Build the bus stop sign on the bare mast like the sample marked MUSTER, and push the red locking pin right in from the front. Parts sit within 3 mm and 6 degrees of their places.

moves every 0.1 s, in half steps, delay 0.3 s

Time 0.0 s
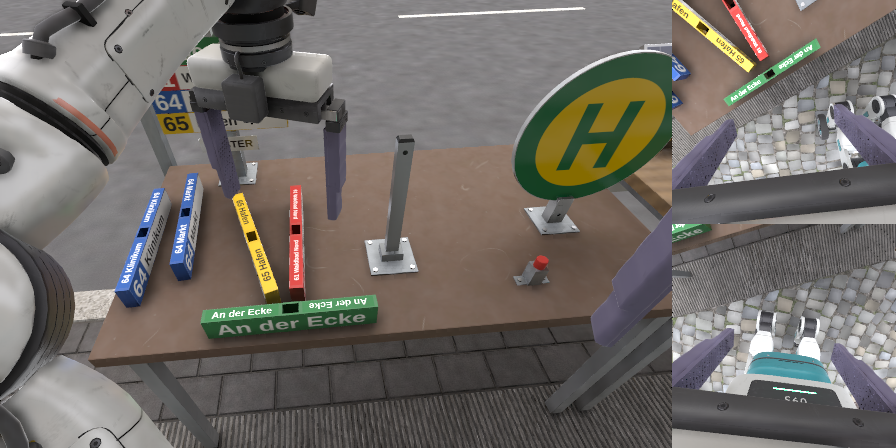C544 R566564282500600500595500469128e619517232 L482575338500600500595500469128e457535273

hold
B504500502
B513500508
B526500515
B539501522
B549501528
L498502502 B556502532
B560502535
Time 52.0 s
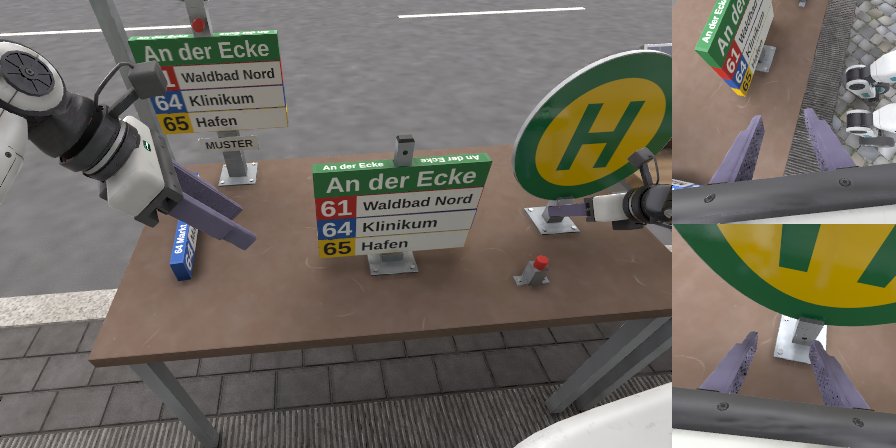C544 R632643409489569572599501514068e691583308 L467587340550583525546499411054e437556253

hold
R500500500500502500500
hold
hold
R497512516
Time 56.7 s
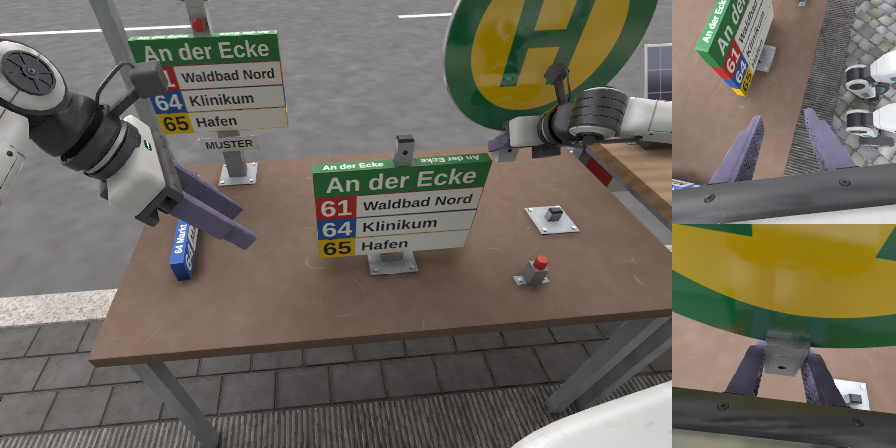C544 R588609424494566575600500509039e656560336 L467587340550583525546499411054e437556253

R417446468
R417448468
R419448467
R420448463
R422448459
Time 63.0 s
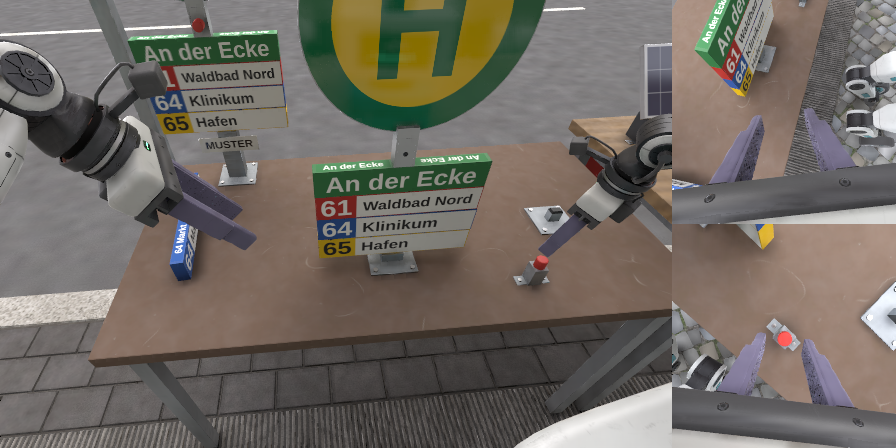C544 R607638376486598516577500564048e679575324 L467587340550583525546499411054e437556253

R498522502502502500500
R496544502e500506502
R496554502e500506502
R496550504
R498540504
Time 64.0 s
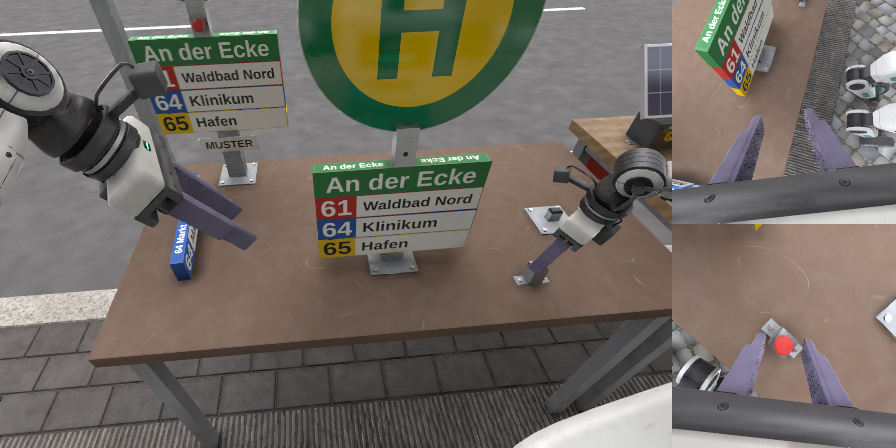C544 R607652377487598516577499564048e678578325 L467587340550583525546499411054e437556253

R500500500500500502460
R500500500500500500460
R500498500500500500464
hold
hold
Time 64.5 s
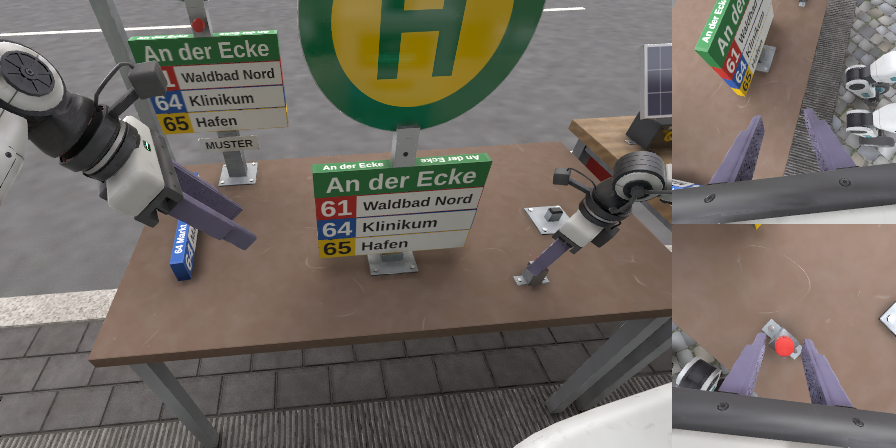C544 R607653376486598516577500564036e678578325 L467587340550583525546499411054e437556253

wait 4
R500482500
R500460500
R500438500
R498424500502500498500
R484420497506494490500
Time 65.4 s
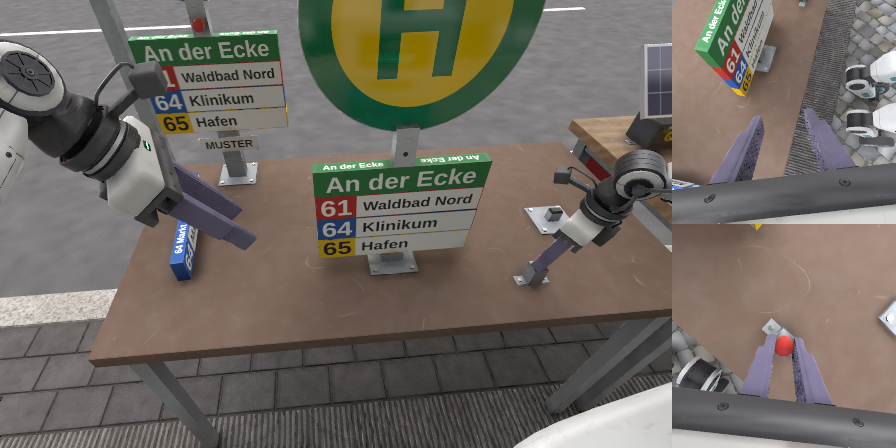C544 R607651377486598516577500564022e678578325 L467587340550583525546499411054e437556253

R470422497511488482500e463452522
R460436496515486477500
R458452494519484477500
R456462494521482477500
R454466496521482477500
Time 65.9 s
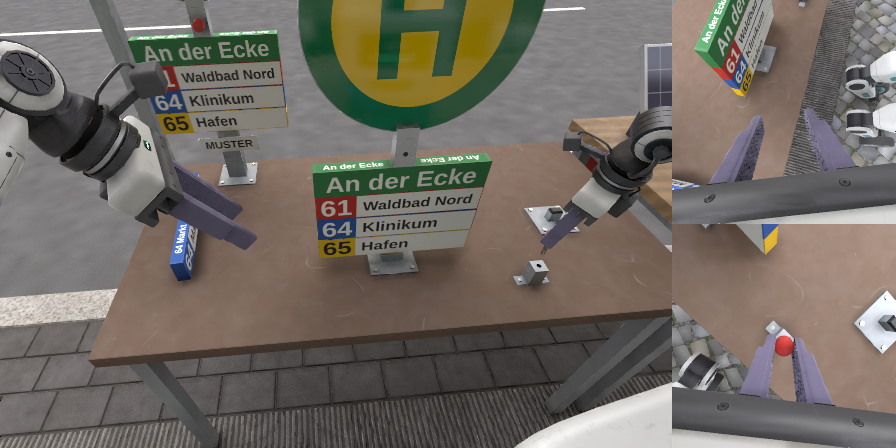C544 R603632376492598521573492567022e675570327 L467587340550583525546499411054e437556253

R454470498521482479500
R454472496523480481500
R454474496523482481500
R452474498523482481500
R452476498525480481500e436464505
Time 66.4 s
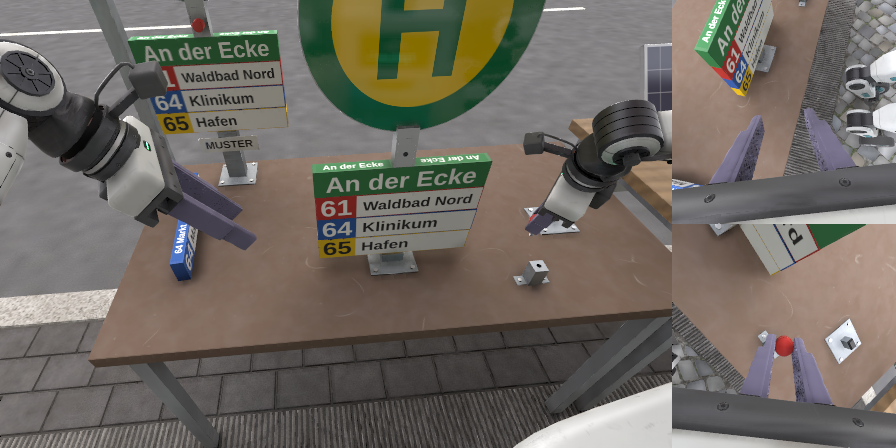C544 R591620375509591539557463574022e659558334 L467587340550583525546499411054e437556253

R452476498525480483500
R450476498525480485500
R450478498527482485500
R450478498527482485500
R450476498527480487500
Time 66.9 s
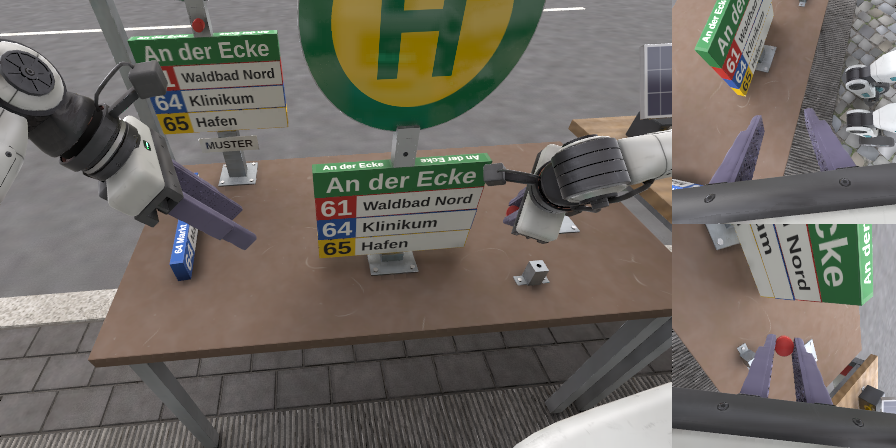C544 R578613374515577562534437570022e642549336 L467587340550583525546499411054e437556253

R450478498526480489500
R448478498528480489500
R448478498528478489500
R448478498528478491500
R448478498528478493500
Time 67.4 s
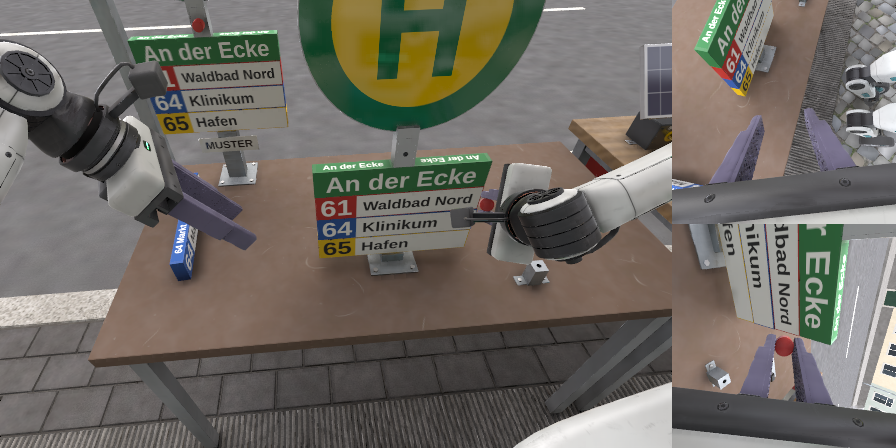C544 R564607373511557581513418556022e625544335 L467587340550583525546499411054e437556253

R446478498528478493500
R448476500528478495500
R448476500528478497500
R450476502528478497500
R452478502526480499500
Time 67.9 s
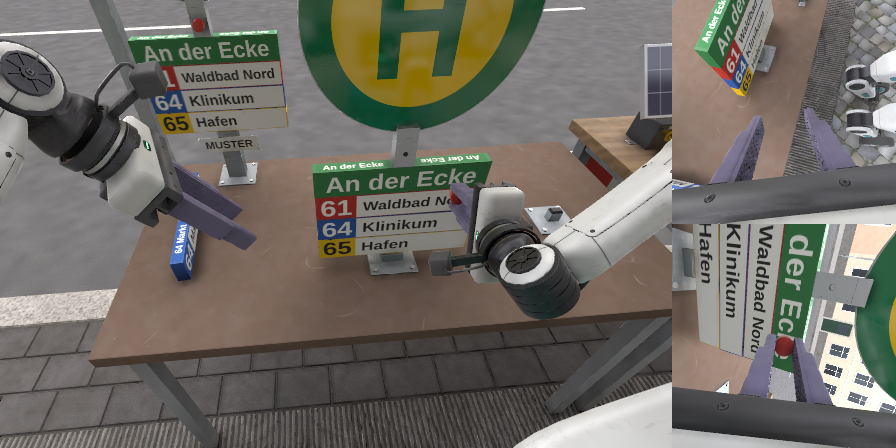C544 R549601373496532595496405532022e612541332 L467587340550583525546499411054e437556253

R458480504520480501500
R466484509516482501500
R475488513512488501500
R483492517508492500500
R493496512
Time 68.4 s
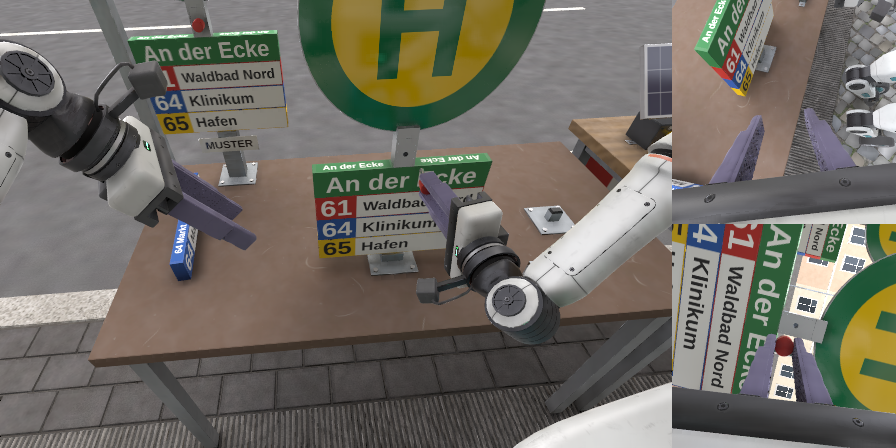C544 R535595373477508597491401506022e603540329 L467587340550583525546499411054e437556253

hold
hold
R500500500
hold
R500500504
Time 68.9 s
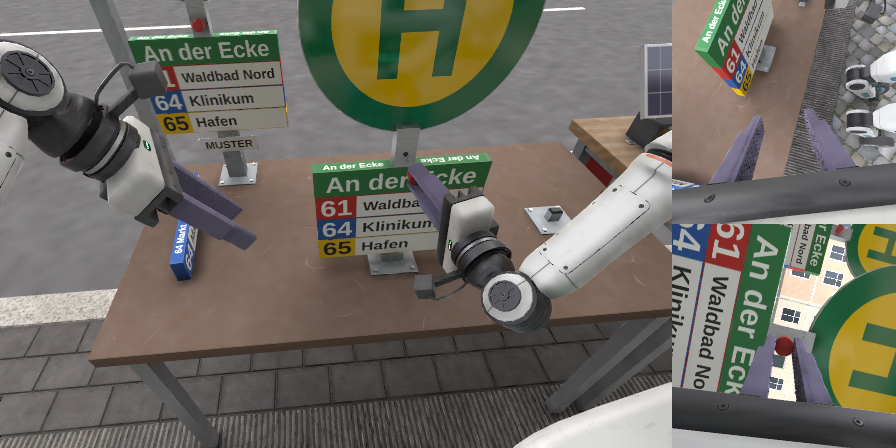C544 R531593376470502596491400499022e603540329 L467587340550583525546499411054e437556253

R498500510500500498500
R497500512
R499500512
R499500512
R499500512
R500500510
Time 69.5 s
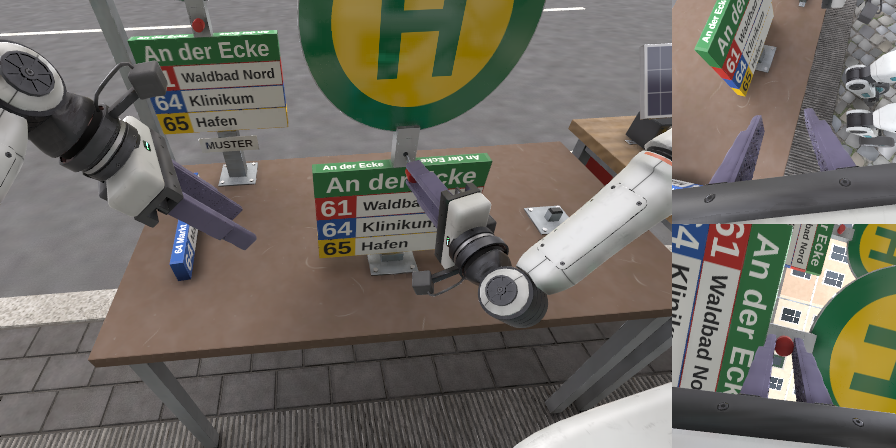C544 R531593378471502596490401499022e604540329 L467587340550583525546499411054e437556253

R500500510
R499500512
R499500512
R500500510
R500500510
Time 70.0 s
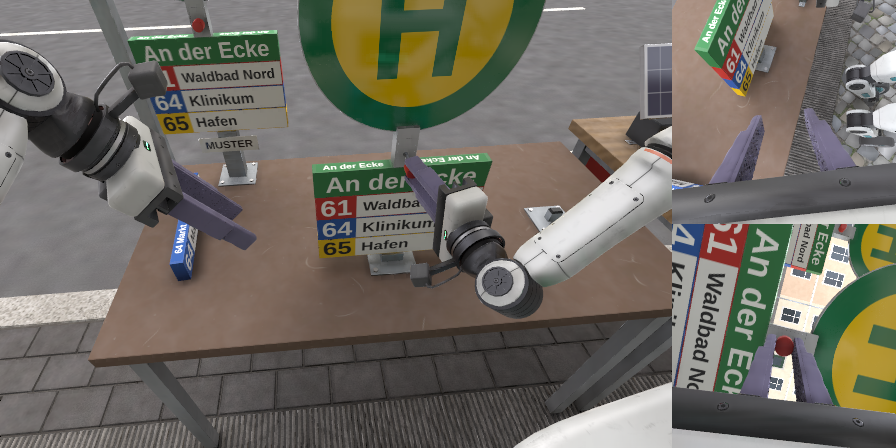C544 R531593381471502596490401499022e604540330 L467587340550583525546499411054e437556253

R499500512
R499502512
R500502510500502500500
R500502510
R499502512
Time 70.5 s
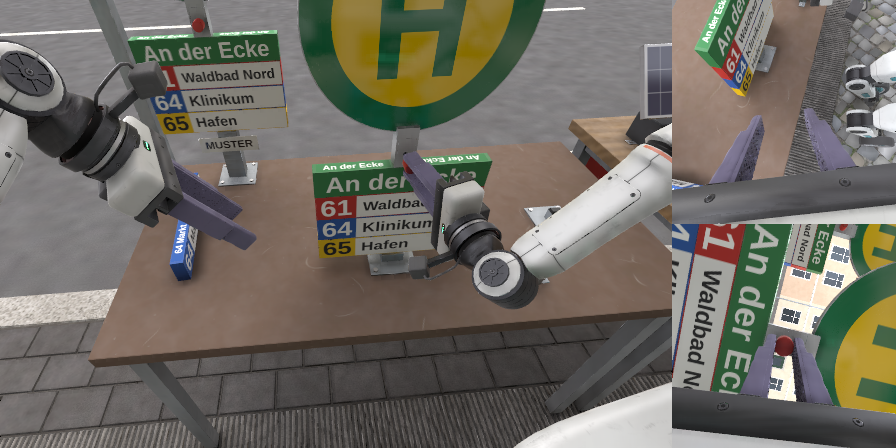C544 R531593385470502595490401499022e605541331 L467587340550583525546499411054e437556253

R499500512
R499500512
R499502512
R499502512
R499502512
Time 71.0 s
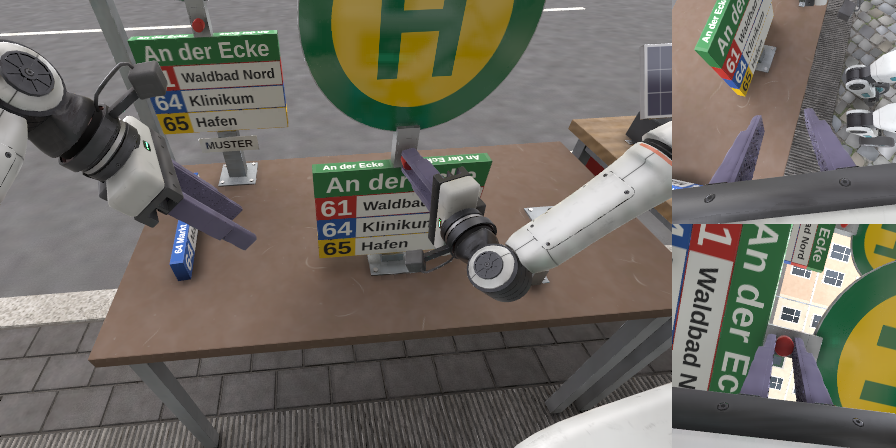C544 R530593388471502596490401499022e605541331 L467587340550583525546499411054e437556253

R499502512
hold
hold
R500502502
hold
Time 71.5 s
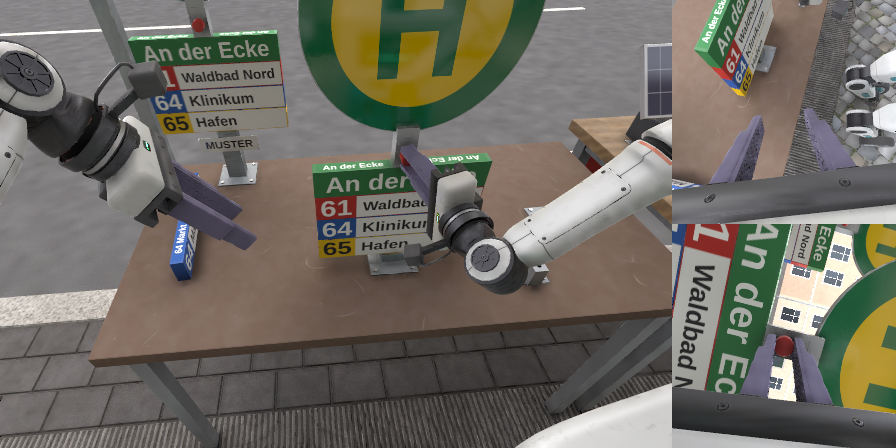C544 R530593390471501596490401498022e606542332 L467587340550583525546499411054e437556253

hold
hold
R500500500
hold
hold
hold
hold
R500500500500500500524
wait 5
R500500496
R503500484
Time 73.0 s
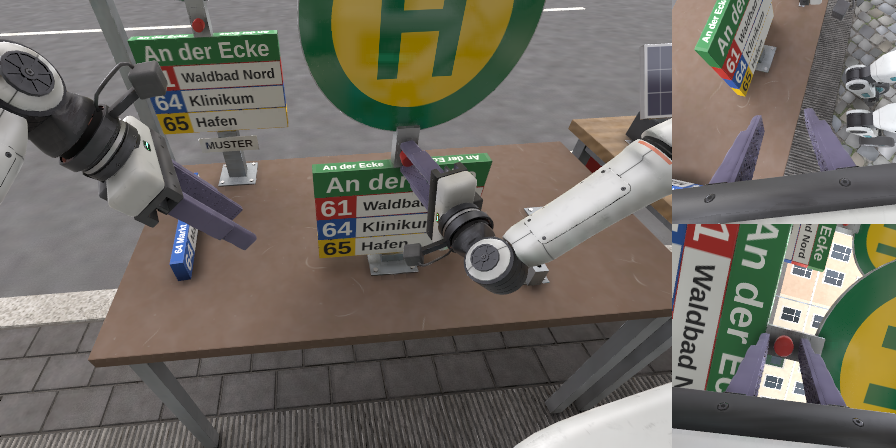C544 R530593390471502596490401499046e606542331 L467587340550583525546499411054e437556253

R505500466
R510500446
R513500432
R513500422
R513500424
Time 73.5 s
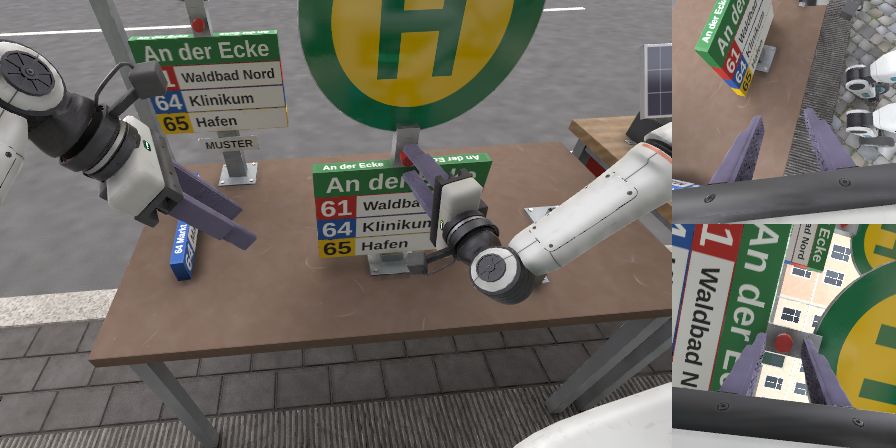C544 R531593385471502596490401499046e605541331 L467587340550583525546499411054e437556253

R511500432e471476467
R510500444e472472461
R508498458e476476463
R505500474e481480471
R503500488e489490484
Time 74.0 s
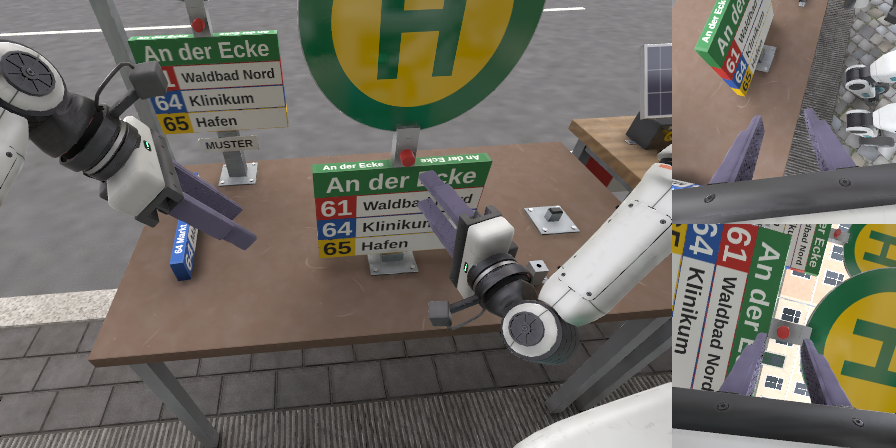C544 R534593366471502596490401499046e600536325 L467587340550583525546499411054e437556253

hold
hold
hold
hold
hold
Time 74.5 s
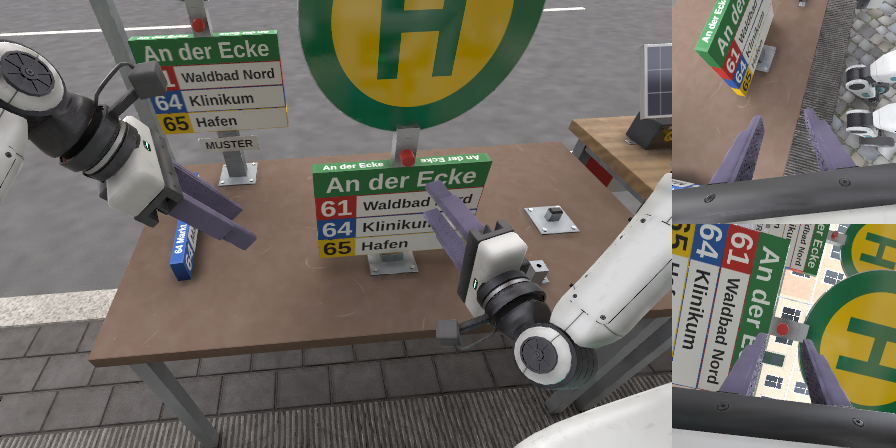C544 R536592360471502596490401499046e596532318 L467587340550583525546499411054e437556253

hold
hold
hold
hold
hold
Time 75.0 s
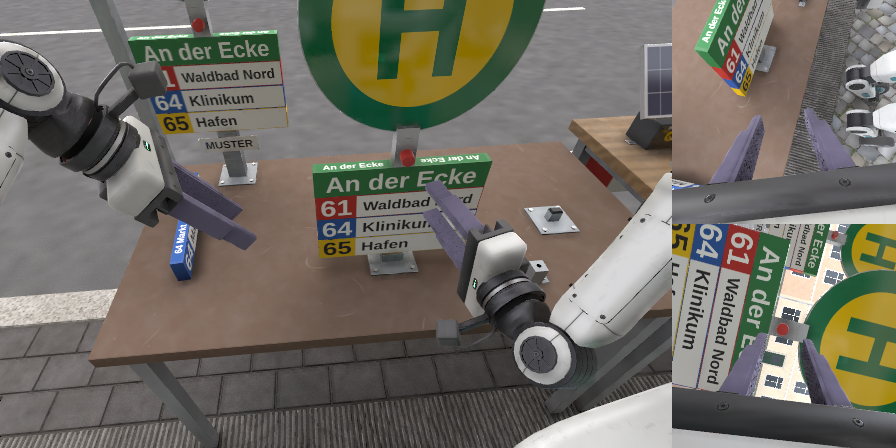C544 R536592360471502596490401499046e596532318 L467587340550583525546499411054e437556253

done
